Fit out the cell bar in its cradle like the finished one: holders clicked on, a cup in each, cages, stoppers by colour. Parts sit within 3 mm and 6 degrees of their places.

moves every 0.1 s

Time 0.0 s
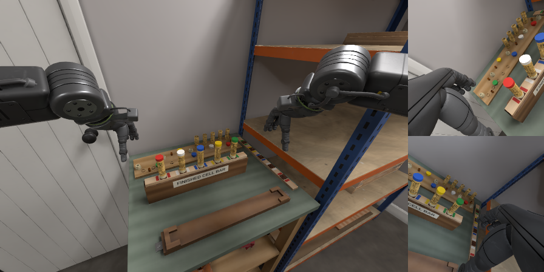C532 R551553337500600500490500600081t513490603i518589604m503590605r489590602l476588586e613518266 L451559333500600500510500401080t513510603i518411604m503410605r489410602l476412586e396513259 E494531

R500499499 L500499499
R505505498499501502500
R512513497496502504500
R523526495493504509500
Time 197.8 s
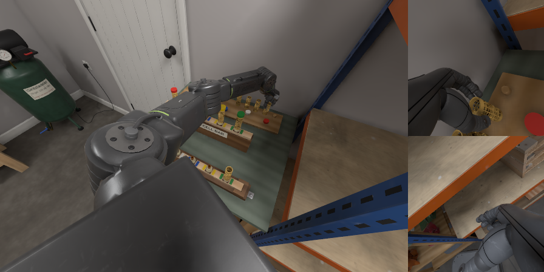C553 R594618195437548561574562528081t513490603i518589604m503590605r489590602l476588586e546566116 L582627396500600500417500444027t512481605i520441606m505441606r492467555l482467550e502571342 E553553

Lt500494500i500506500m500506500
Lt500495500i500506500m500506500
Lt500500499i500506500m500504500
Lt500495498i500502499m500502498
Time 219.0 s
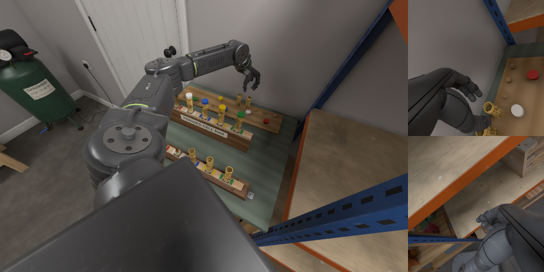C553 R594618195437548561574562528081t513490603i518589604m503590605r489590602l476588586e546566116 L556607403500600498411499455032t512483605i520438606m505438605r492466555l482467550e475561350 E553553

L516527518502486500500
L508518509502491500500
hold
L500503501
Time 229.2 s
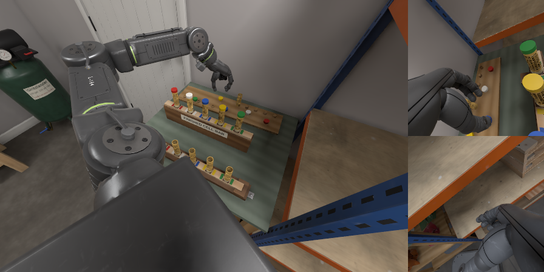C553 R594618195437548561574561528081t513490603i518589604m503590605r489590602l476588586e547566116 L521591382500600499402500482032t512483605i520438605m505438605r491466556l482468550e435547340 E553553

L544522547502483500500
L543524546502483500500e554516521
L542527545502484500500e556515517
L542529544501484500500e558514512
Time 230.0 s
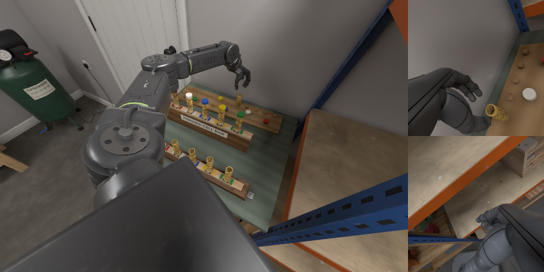C553 R594618195437548561574562528081t513490603i518589604m503590605r489590602l476588586e546566115 L548610410500600499414499448032t512483605i520438605m505438605r491466556l482468550e473559350 E553553

L507518508
L502509503
hold
hold
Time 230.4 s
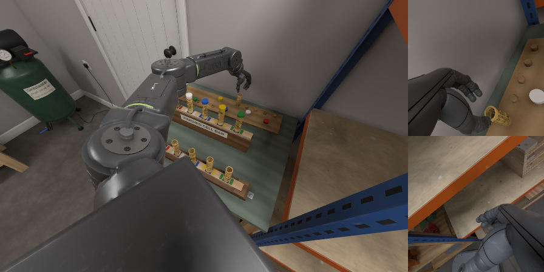C553 R594618195437548561574562528081t513490603i518589604m503590605r489590602l476588586e546566116 L550615413500600500417500445032t512483605i520438605m505438605r491466556l482468550e477561350 E553553

hold
hold
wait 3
L497510499
L497521499
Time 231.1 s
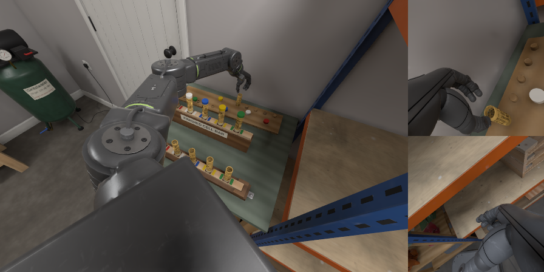C553 R594618195437548561574562528081t513490603i518589604m503590605r489590602l476588586e546566116 L549617413500600500417500445032t512483605i520438605m505438605r491466556l482468550e477561350 E553553

L497529499
L498527500
L499520500500499500500
L499512499
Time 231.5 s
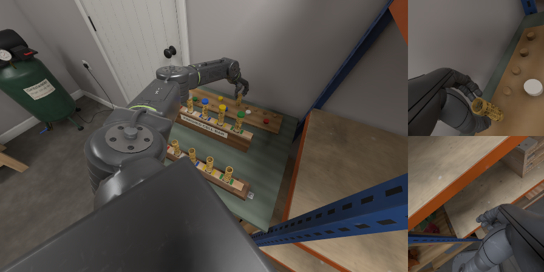C553 R594618195437548561574562528081t513490603i518589604m503590605r489590602l476588586e546566115 L549626413500600500417500444032t512483605i520438605m505438605r491466556l482468550e479565349 E553553

L499506499
hold
hold
Lt500496500i500502500m500502500
Lt500494500i500504500m500505500
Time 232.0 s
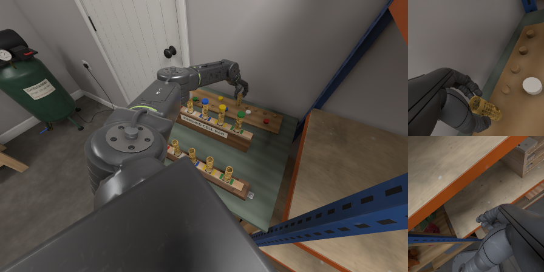C553 R594618195437548561574562528081t513490603i518589604m503590605r489590602l476588586e546566116 L549627413500600500417500444031t512483605i520439605m505438605r491466556l482468550e479566348 E553553

Li500504500
Lt500494500i500504500m500505500
Lt500495500i500504500m500505500
Lt500495500i500504500m500505500
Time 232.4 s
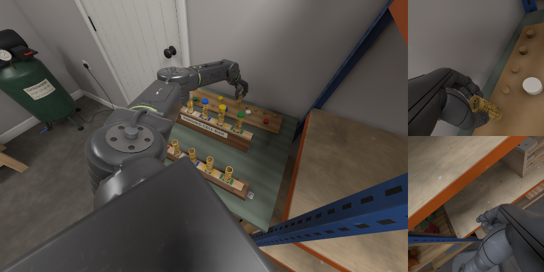C553 R594618195437548561574562528081t513490603i518589604m503590605r489590602l476588586e546566116 L549627413500600500417500444020t512476605i520443605m505444605r491466556l482468550e479566349 E553553

Lt500500499i500504500m501500500
Lt500494498i499501500m500501499r500500499
Lt501489497i499502499m500503498r500500497l500500498
hold
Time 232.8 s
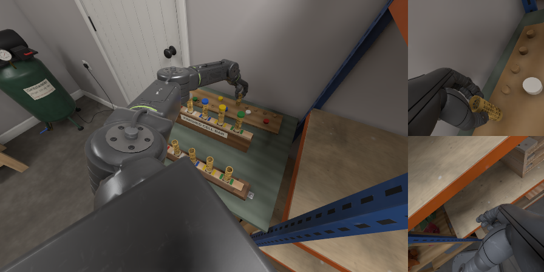C553 R594618195437548561574562528081t513490603i518589604m503590605r489590602l476588586e546566116 L549627413500600500417500444019t512476604i520444606m505444605r492466555l482468549e479566349 E553553

L499497499t501492498
L499488499t501494498i499504499m500504499r500500498l501500498
L498476498500501499500r500500498
L493460494500505499500r500500498l501499498
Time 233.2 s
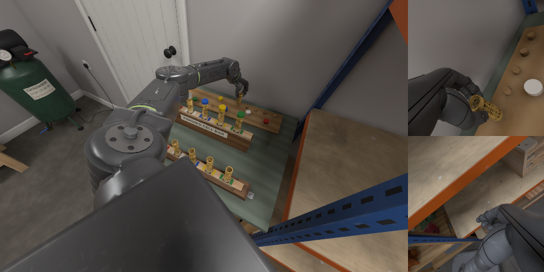C553 R594618195437548561574562528081t513490603i518589604m503590605r489590602l476588586e546566116 L549624413500600500417500444018t513475604i520443605m505444605r492467552l483467547e478565349 E553553

L486449489500509500500e471475505
L477443482500512500500t500492498r500500498l500499498
L470443476500514500500
L464446471499514500500r500499498
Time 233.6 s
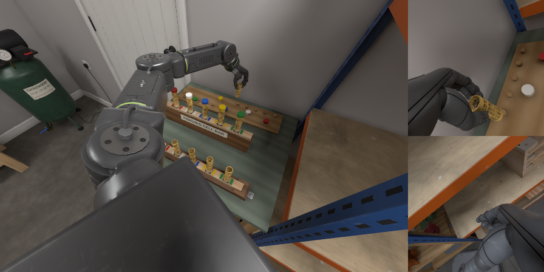C553 R594618195437548561574562528081t513490603i518589604m503590605r489590602l476588586e546566116 L543606408500600501411501454018t513475604i520444605m505445605r492467550l482466545e465556350 E553553

L460450469499514500500i500504499l500499499
L458453467499514500500
L456456465499515500500
L455458463499515500500r500499499
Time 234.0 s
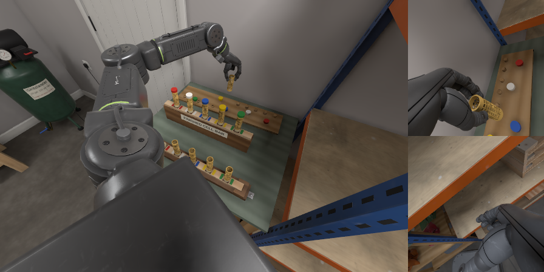C553 R594618195437548561574562528081t513490603i518589604m503590605r489590602l476588586e547566116 L529590397501600501405501469018t513475604i520444605m505445605r492466549l482465544e448550346 E553553

L453461462499515500500
L452465461499514500500
L450468460499514500500
L449473459499514501500
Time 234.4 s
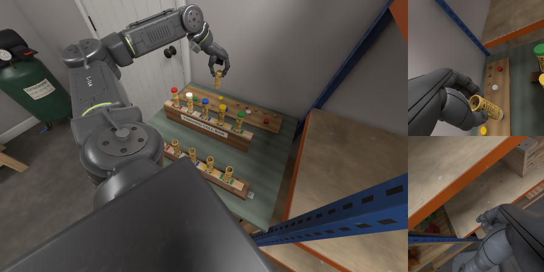C553 R594618195437548561574562528081t513490603i518589604m503590605r489590602l476588586e547566116 L514577385501600501401501485018t513475604i520444605m505445605r492465548l482465544e432545338 E553553

L447479458499514501500
L446488457499515501500e457493461
L446498456499515500500e459494457
L447509457499515500500e462497455
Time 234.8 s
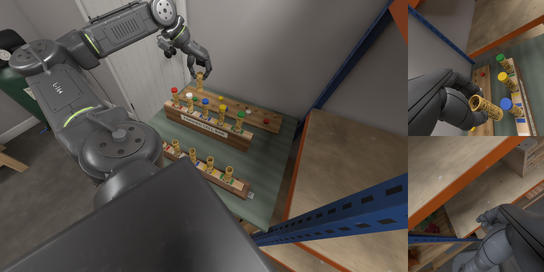C553 R594618195437548561574562528081t513490603i518589604m503590605r489590602l476588586e547566116 L496573371500600501400500502018t513475604i520444605m505445605r492465548l482465544e418542326 E553553

L448519458499514500500e465494452
L450526459499514500500e471491453
L451531460499514500500
L453536462499514500500e480491456
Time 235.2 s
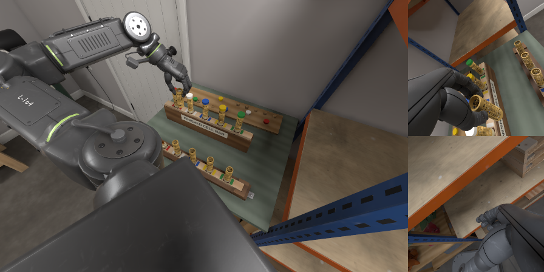C553 R594619195437548561574561528081t513490603i518589604m503590605r489590602l476588586e547566116 L479581357501600501402500518018t513475604i520444605m505445605r492465548l482465544e407540309 E553553

L455539464499514500500e485492461
L458544467499514501500e488494466
L462547470499514501500e492500475
L471546477499513501500
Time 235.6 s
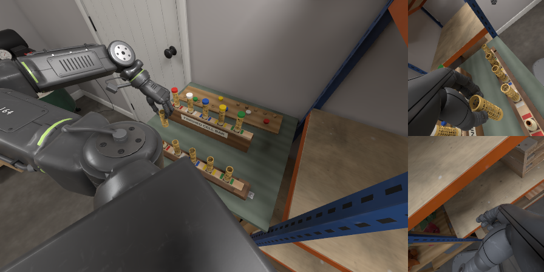C553 R594618195437548561574561528081t513490603i518589604m503590605r489590602l476588586e547566116 L464595345501600501406500534018t512475604i520444605m505445605r492465548l482465544e402538297 E553553

L480543484499511500500
L490534491
L496525496500503501500
L500513499
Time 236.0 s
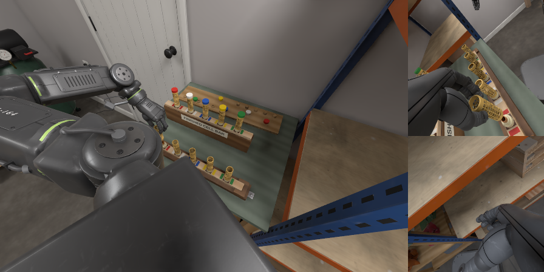C553 R594618195437548561574561528081t513490603i518589604m503590605r489590602l476588586e547566116 L459608341501600500410501543018t512475604i520444605m505445605r492465548l482465544e401540295 E553553

hold
L500501500
hold
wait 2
Lt501493499m500505498r500499499l500500499
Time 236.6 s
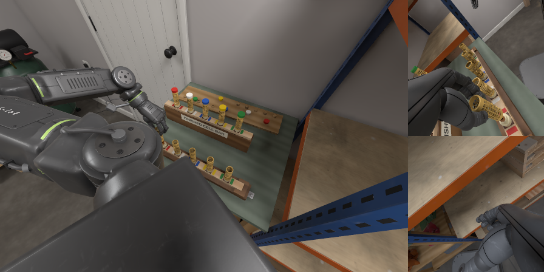C553 R594618195437548561574561528081t513490603i518589604m503590605r489590602l476588586e547566116 L459609341500600500410500543018t512475604i520444605m505445605r492465548l482465544e401540296 E553553

L501500501
hold
L501500501
L501500501
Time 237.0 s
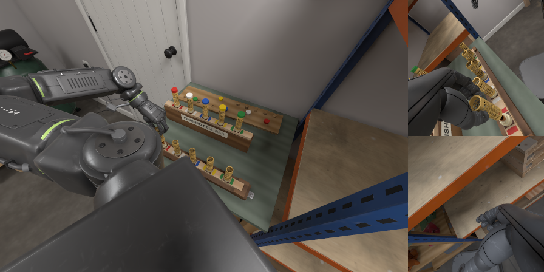C553 R594618195437548561574561528081t513490603i518589604m503590605r489590602l476588586e547566116 L459609341500600500410500543018t513475605i520444605m505445605r492464547l482465543e401540296 E553553

hold
hold
L500507501
L499514502
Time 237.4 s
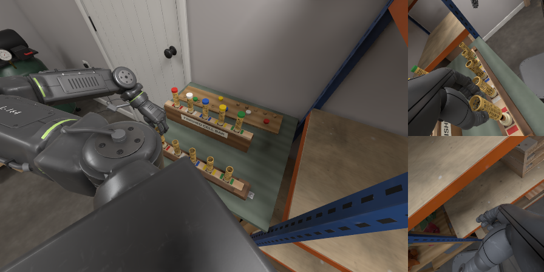C553 R594618195437548561574561528081t513490603i518589604m503590605r489590602l476588586e547566116 L459611341500600500410500543018t513475605i520444605m505445605r492464547l482465543e401540297 E553553

L499518503
L500517502
L500513501
L500509500
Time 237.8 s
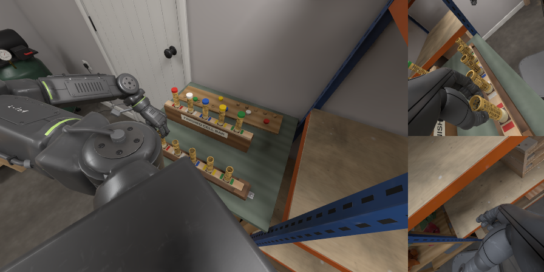C553 R594618195437548561574561528081t513490603i518589604m503590605r489590602l476588586e547566116 L458616342500600500410500543018t513475605i520444605m505445605r492464547l482465543e402542299 E553553

L500507499
L501506500
L501504500
hold
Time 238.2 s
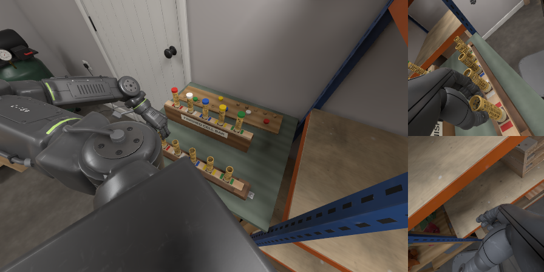C553 R594618195437548561574561528081t513490603i518589604m503590605r489590602l476588586e547566116 L459618342500600500410500543018t513475605i520444605m505445605r492464547l482465543e402543300 E553553

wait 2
L500501500
L500503500t500494498i500503499m500503499
Lt500498500i500501500m500501500
Lt500501500i500499500m500499500
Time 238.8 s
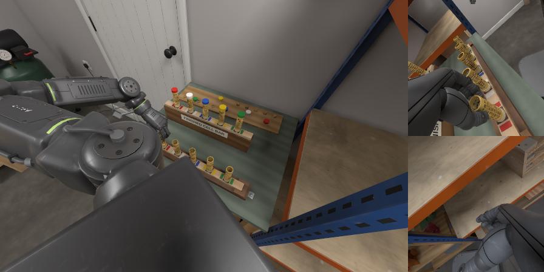C553 R594618195437548561574561528081t513490603i518589604m503590605r489590602l476588586e547566116 L459619342500600500410500543018t513476605i521444605m505445605r492464547l482465543e402543300 E553553

Lt500501500i500498500
Lt500502500i500498500m500498500
Lt500502500i500497500m500497500
Lt500504500i500497500m500496500
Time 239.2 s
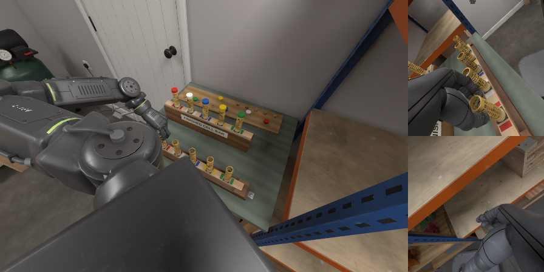C553 R594618195437548561574561528081t513490603i518589604m503590605r489590602l476588586e547566116 L459619342500600500410500543023t513478605i521442605m505443605r492464547l482465543e402543300 E553553

Lt500504500i500498500m500498500r500501502l500501502
Lm500499500r500501503l500501504
hold
L500498500i499500500r500503503
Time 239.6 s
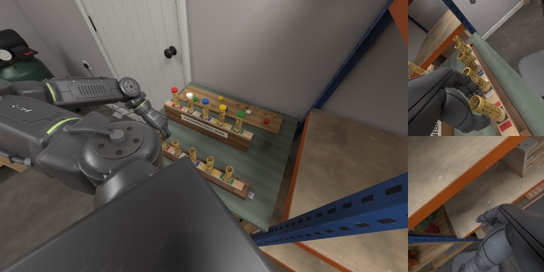C553 R594618195437548561574561528081t513490603i518589604m503590605r489590602l476588586e547566116 L459619342500600500410500543028t513481605i521440605m505440605r492465550l482466546e402543300 E553553

L500490500r500502503
L502479500t500502499i500498500m500497500r500502503l500500501
L510466502500499500500t500503499i500497500m500496500r500500502l500500501
L522458506500498500500t500503500r500499503l501501503
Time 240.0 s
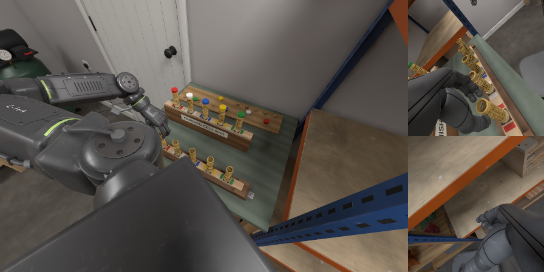C553 R594618195437548561574561528081t513490603i518589604m503590605r489590602l476588586e547566116 L459613342500600500410500543032t513483604i520438605m505438605r492467553l482466547e402541298 E553553

L536457511500497500500
L547461514500496500500
L554466517500496499500l500500501
L558470518500495499500
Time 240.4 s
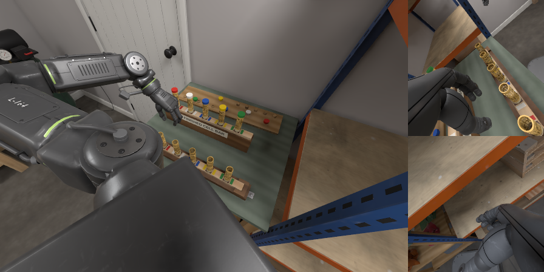C553 R594618195437548561574561528081t513490603i518589604m503590605r489590602l476588586e547566116 L473599346500600500408499539035t512485605i520437605m505437605r492466556l482467550e405539305 E553553

L559474518500495499500
L560477518500495499500
L561479518500496499500
L562481519500496499500
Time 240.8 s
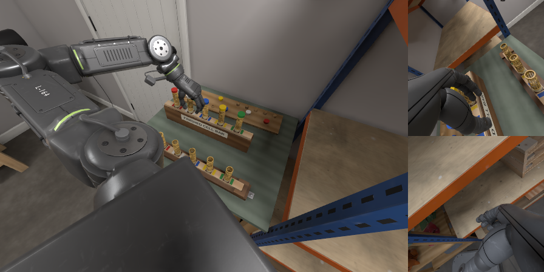C553 R594618195437548561574561528081t513490603i518589604m503590605r489590602l476588586e547566116 L493591352500600500406500534035t512485605i520437605m505437605r492466556l482467550e413540320 E553553

L563484519500495499500
L563488519500495499500
L564493519500495499500
L564498519501495500500
